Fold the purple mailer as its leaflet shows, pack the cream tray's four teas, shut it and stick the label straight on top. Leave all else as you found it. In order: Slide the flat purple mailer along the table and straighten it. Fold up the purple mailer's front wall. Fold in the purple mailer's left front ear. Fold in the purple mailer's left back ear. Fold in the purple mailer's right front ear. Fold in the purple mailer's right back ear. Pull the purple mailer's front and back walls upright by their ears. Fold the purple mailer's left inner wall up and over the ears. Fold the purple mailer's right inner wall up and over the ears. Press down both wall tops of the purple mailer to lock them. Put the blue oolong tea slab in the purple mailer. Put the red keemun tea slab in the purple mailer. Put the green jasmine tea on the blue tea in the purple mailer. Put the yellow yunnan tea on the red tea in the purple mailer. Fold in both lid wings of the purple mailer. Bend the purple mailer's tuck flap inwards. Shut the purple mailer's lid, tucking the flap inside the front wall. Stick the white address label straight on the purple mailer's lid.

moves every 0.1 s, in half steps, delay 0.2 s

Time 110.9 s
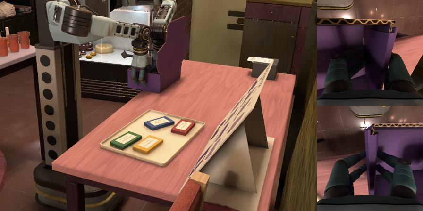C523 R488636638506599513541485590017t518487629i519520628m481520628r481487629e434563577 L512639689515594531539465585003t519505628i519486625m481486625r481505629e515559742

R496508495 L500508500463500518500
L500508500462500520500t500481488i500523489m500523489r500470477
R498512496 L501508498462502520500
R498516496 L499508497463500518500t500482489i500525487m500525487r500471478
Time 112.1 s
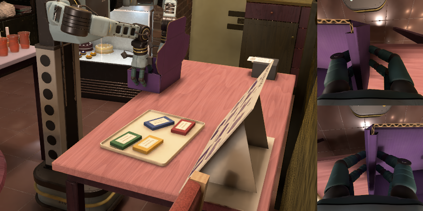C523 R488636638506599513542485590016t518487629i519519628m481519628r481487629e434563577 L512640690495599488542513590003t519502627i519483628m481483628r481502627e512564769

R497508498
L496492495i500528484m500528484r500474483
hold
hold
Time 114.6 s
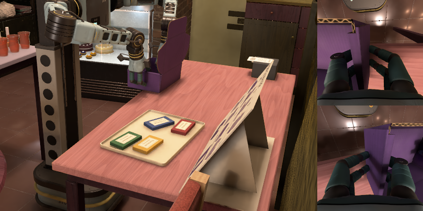C523 R488636636515593532540464585004t518493626i519513627m481513627r481492627e421566572 L512640689495599488542513590003t519502627i519484627m481484627r481503628e512563769

B525479500
B534470500
B538467500
L499500494499500502500t500483491i500534474m500535474r500472481 B535469500
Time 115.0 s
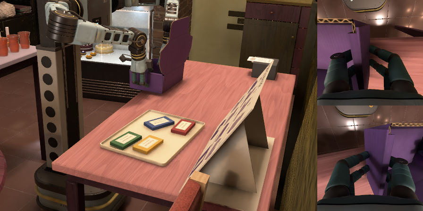C523 R491635629515594532539465585004t518493626i519513627m481513627r481492627e424566566 L516639682495599488542513590003t519502627i519484627m481484627r481503628e515563763

Rm500470480r500531477 B527477500
B513488500
hold
hold
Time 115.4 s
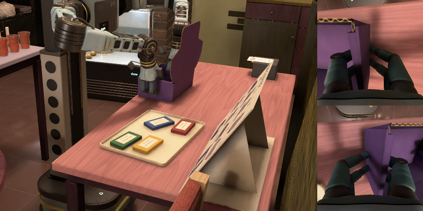C523 R500636611515593533540464584004t518492626i519512627m481513627r481493627e433566549 L525640664494599489542513590003t519503628i519484627m481484627r481503628e524563746

hold
hold
hold
Lm500535473r500473482
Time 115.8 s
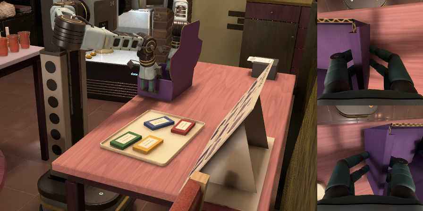C523 R500636613515593532539464585004t518493626i519513627m481513627r481492627e433566548 L524639666495599488542513590003t519503628i519484627m481484627r481503628e524563745

hold
hold
R509492497497498501500t500518490i500469479m500470479r500531478 L508492498500498500500
R523486494493496503500 L519486494t500483491i500535473
R542486488489496505500 L534486490501496498500
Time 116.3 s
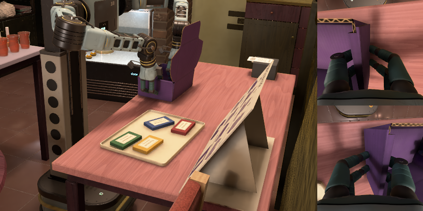C523 R500636612515593532540464585004t518493626i519513627m481513627r481492627e433566548 L524639665494599488542513590003t519503628i519484627m481484627r481503628e524563745

R557490484485494507500 L546490486501494498500
R567494481480494508500 L554496482504494498500
R572498480477494508500 L558498479504494498500
R567502481478494507500 L554502482504494498500m500535472r500474483
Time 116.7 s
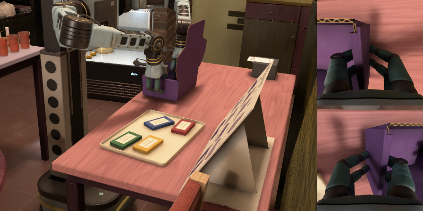C523 R506634610512596527539470587004t518493626i519512627m481512627r481493627e440565550 L529638664495599489540512591003t519503628i519484627m481484627r481503628e525563743

R555506484481496506500 L545506485502494497500
R533508491484496506500e546490529 L527510489502496497500
R517510497485498504500 L513510495502498497500
R506510499486498503500i500471480m500472481r500532476 L503510499504500498500
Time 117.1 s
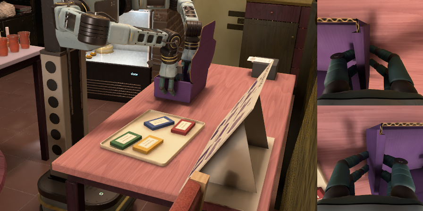C523 R518635606506599515537484592003t518492627i519511626m481511626r481492627e452564556 L539638660496600493537508593003t519503628i519484627m481484627r481503628e526564737

R502510501486500503500 L500510500504500498500
R501510503488500504500 L498512499505500496500
R501508503488500504500 L499514502
R501506503i500473482m500473483r500533475 L499514502504500498500e502500487
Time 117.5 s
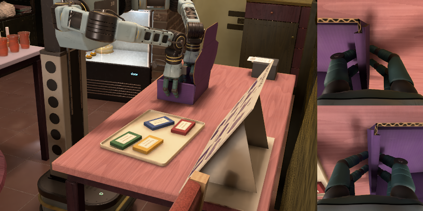C523 R520636606503600507536493593003t518492627i519511626m481511625r481492628e457563560 L541639660498600495537505593003t519503628i519484627m481485627r481503628e527564735

Rt500515492i500479488m500480489r500526483 Lt500487493i500528481m500528481r500479488e501500491
R499502502t500505498i500493497m500493497r500510496 L499512502500498500500t500496498i500510495m500511495r500493497
R500500500t500499500i500501500m500501500r500499500 L499510502t500501500i500499500m500499500r500501500
R500498500503500499500t500497500i500503500m500503500r500497500 L499506502496500502500t500503500i500497500m500497500r500503500
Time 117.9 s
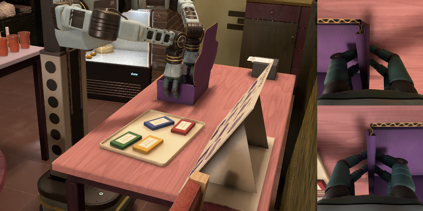C523 R520637606501600502537498593003t518491627i519510625m481510625r481491628e460562562 L541639660500600498537502593003t519503628i519485627m481485626r481503628e527563733

R500496500t500496500i500505501m500505501r500496500 L499502502t500505500i500496500m500496500r500505500
Rt500485502i500515504m500515504r500485501 Lt500523501i500482503m500483503r500523501
Rt500483503i500518505m500518505r500483502 Lt500523502i500479504m500480504r500523502
R496496502t500487503i500511504m500512504r500487502 Lt500517502i500485504m500485504r500518502
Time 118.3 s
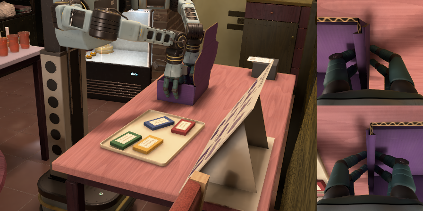C523 R520637606501600503537497593010t518488628i519513626m481513626r481488629e459562561 L541640660499600496537504593009t519506628i519481627m481481627r481506629e527564734

Rt500495501m500505502 Lt500506501i500496502m500496502r500508501
Li500505501m500504501
Li500508500m500508500
Ri500501500 Lm500506500
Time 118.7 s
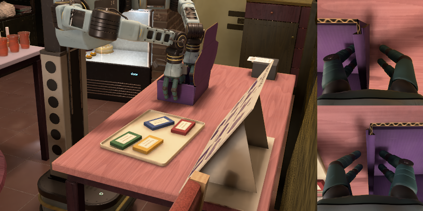C523 R520636606502600503537497593039t518472631i519528630m481528630r481473631e459561561 L541640660499600496537504593048t519528631i519464631m481464631r481527631e527563734

Rt500499500
R496500499 L498500503
hold
L498500503
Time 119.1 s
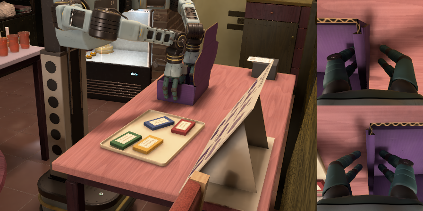C523 R520636606501600503537497593040t518472631i519528631m481528631r481473631e459561561 L541640660499600496537504593041t519528631i519471631m481471631r481528631e527563734

R497498501r500499500
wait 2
R498482499507500497500t500502500i500496500m500496500r500504500 L500478500494500501500t500497500i500505499m500505499r500495499
R499462497511500495500t500512497i500482495m500482495r500519495 L502454497489500505500t500489497i500518495m500518495r500482495
R503438495516498494500t500504500i500494499m500494499r500507499 L505422493487500505500t500495499i500508498m500508498r500492498
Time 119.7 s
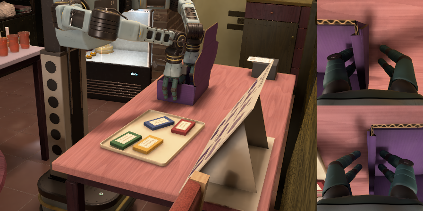C523 R520636606501600503537497593040t518472631i519528631m481528631r481472631e459561561 L541640660499600496537504593041t519528631i519472631m481472631r481528631e527563734

R505424493516498494500t500515496i500479493m500479493r500521493 L504404491485500507500t500487496i500520494m500520494r500481494
R507424493517500493500t500496502i500507503m500508503r500492503 L505406486483500507500t500504502i500493503m500493503r500508503e494470515
R508434498520500492500i500508503r500491503 L503422482482500509500i500491503m500491503e494478515
R514450512523500492500i500513504m500514504 L498444474476500510500i500487504m500487504
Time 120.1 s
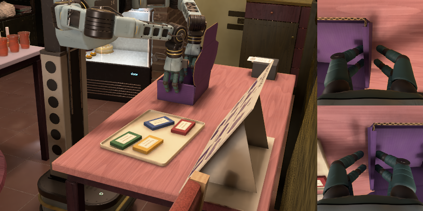C523 R520628605504599511536489593021t518480629i519517628m481516628r481484629e455560558 L542629659496599489536511592020t519520629i519484628m481484628r481516628e526561738

R518464527527500489500i500507501m500507501r500493501 L494460467473500511500i500493501m500493501r500507501
R517480529524500490500i500503500m500502500 L493480471476500510500i500498500m500498500
R511494520520500492500 L495492482481500506500
R503506509 L496508492489500505500
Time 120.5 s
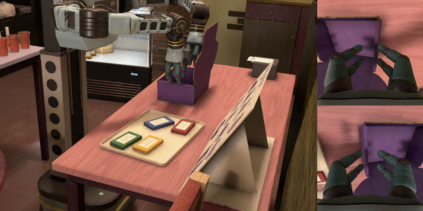C523 R523618607509597523535475590033t518476631i519525631m481525631r481476631e451559556 L542618655491597476535525590033t519524631i519475631m481475632r481524631e525558741

R499516504i500499500 L497516498
R499522502 L498524499
R499526502e502502501 L497526501
R497524501e502502501 L497526501
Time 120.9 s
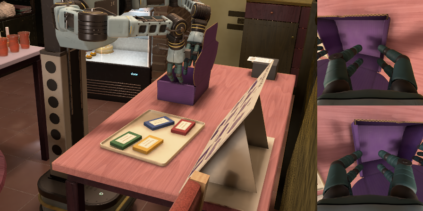C523 R524618610512594532534466588034t518475631i519526631m481525631r481475631e451562555 L541618652487594469534534588034t519525631i519475631m481475631r481525631e525560742

R499526502t500498501 L498528499t500503500
R501526503t500496501r500497501 Lt500504501r500503502
Rt501494502r500495502 L500520500499500502500t500507502
Rt501493502r500493502 L500518500t500508502r500507503
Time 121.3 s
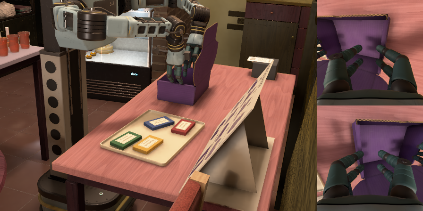C523 R524620609513594531534466588030t518479630i519525631m481525631r481479630e451561555 L541620652488594469535534588029t519520630i519475631m481475631r481521629e525562742

Rt501491503r500492503 Lt500509503r500508503
Rt501490503r500491503 Lt500510503r500509503
Rt501489503r500490503 Lt500511503r500510504
Rt501489503r500490503 Lt500512503r500511504
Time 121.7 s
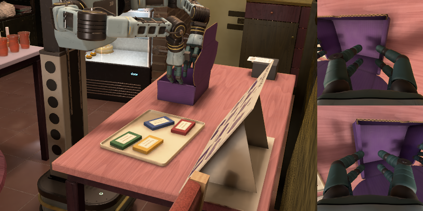C523 R524620609513594531534467588029t518480629i519525631m481525631r481480629e451561556 L541620652488594469535533588029t519520629i519475631m481475631r481520629e525562742

Rt501488504r500489504 Lt500513503r500512503
R499514504t501487504r500488504 L500510500t500513503r500512503
R499490504t501487504 L500488500t500514503r500513503
R493474493496500502500t501486503r500488503 L497460515499490509500r500513503e494482520
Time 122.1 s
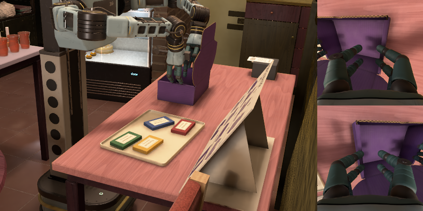C523 R524620609513594531534467588030t518479630i519525631m481525631r481478630e451561556 L541620652489594469535533588030t519521630i519475631m481475631r481521631e525562741

R477472470480500508500r500489502 L490432549496464519500t500513502r500512502e479476561
R457474443463500515500t500499499r500498500 L485408582494438533500t500496499i500503499m500504499r500494499e465476593
R435482411450500519500t499507498r500505498 L489396597495420543500t500477494i500521493m500521493r500470490e456478599
R437492383453500519500t499497498i500512500m500512500r500495498 L504390593495414550500t500492498i500504500m500504500r500490498e454480587
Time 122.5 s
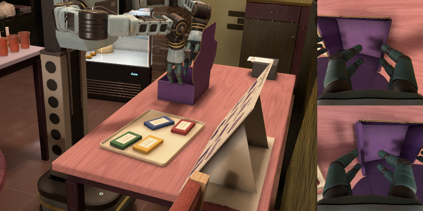C523 R524617607511595528534470589043t519466633i519525631m481525631r481468633e450559555 L541615654486593467527535590043t519534633i519475631m481475631r481532633e524560745

R466502360466500513500t500488499i500519500m500518500r500488498 L522388576495410553500t500496499i500499501r500496499
R492510351484498509500t500487499 L532390559495410553500t500502501i500493503r500507502
R505518355493488503500 L538400543495408553500
R498524370497470501500 L545424526495412550500
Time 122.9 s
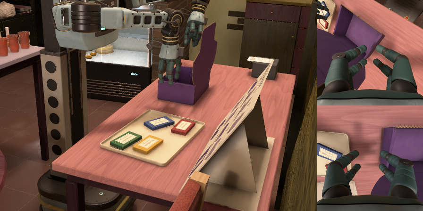C523 R515615589502600503536497593052t519465632i519532631m481533631r481465632e445555553 L541597669481588455472539588023t519522630i519483629m481484630r481517630e516556761

R480532389497442501500 L563458504496422544500
R464540404497416501500e460516484 L585490483495432538500m500499500
R455546418498402499500 L609514462497440532500e535492442
R456544433498396499500 L613522457496450527500
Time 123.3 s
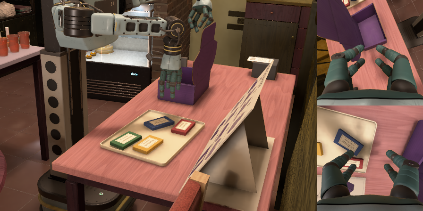C523 R515619566500600501521499598070t519457631i519543631m481543631r481457631e440558550 L549582674483580443423525558025t519521631i519479631m481480631r481521631e513555765

R464536451500396500500 L582518467497462518500
R474524467500410500500 L544510482498474510500
R484512484500442500500 L515504496
R492504497498472499500
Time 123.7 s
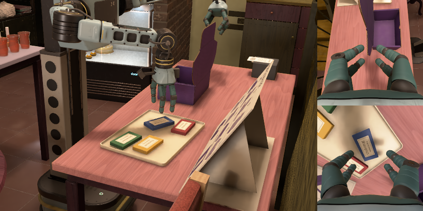C523 R508626554500600501462499593070t519457631i519543631m481543631r481457631e432561548 L567585668487577437406510531025t519521631i519479631m481479631r481521631e519554756

hold
hold
hold
R497526498499502502500t500501500i500499500m500499500r500501500
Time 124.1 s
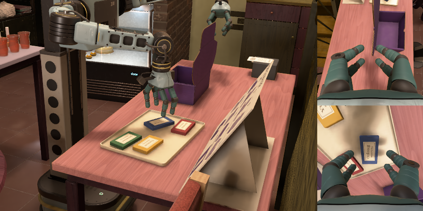C523 R507628552500600500440500580070t519457631i519543631m481543631r481457631e430562547 L569585667490576436404509525025t519521631i519479631m481479631r481521631e519554755

R495548497
R495562497e515514503
R497554498i500499500e510510502
R497540501
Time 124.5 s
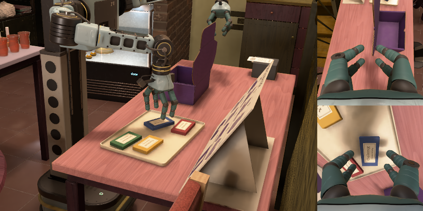C523 R506632551500600500440500580070t519457631i519543631m481543631r481457631e431563547 L569585667490576436404509525025t519521631i519479631m481479631r481521631e519554755

R497528501
R499516502
hold
hold
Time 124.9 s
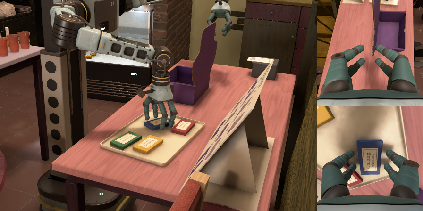C523 R506640551499600500440500580069t519458631i519542631m481542631r481457631e432565548 L569586667490576436404509526025t519521631i519479631m481479631r481521631e519554755

Rt500506500i500494500m500494500r500506500
Rt500512500i500488500m500488500r500512500
Rt500512500i500488500r500512500
Rt500503500i500494500m500493500r500507500
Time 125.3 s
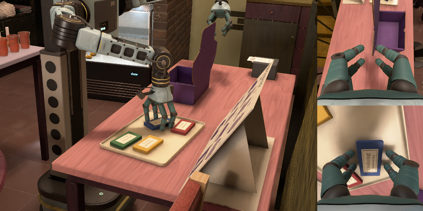C523 R506641551500600500440500580067t519458631i519542631m481542631r481458631e432565548 L569585667490576436404509526025t519521631i519479631m481479631r481521631e519554755

Rt500503500i500495500m500495500r500505500
Rt500504499i500493499m500494499r500506499
Rt500506499i500491499m500493499r500507499
Rt500506499m500493499
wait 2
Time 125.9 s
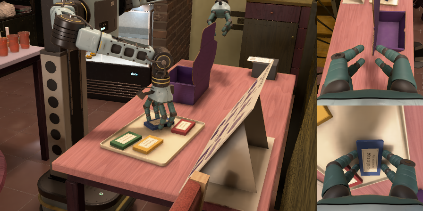C523 R506640551500600500440500580049t519468631i519533631m481533631r481467631e432565548 L569585667490576436404509526025t519521631i519479631m481479631r481521631e519554755

R497474501
R497446501500502500500
R501424503500518500500
R503420509500538500500
R513428524500564500500
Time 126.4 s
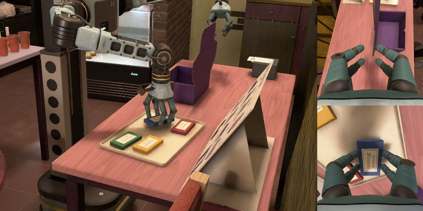C523 R506636551500600500441500581049t519468631i519533631m481533631r481468631e432564547 L569586667490576436404509526025t519521631i519479631m481479631r481521631e519554755

R527438538500584500500e530476509
R538450558500598500500e544476514
R546456574499602502500e557474520
R543464588500596500500
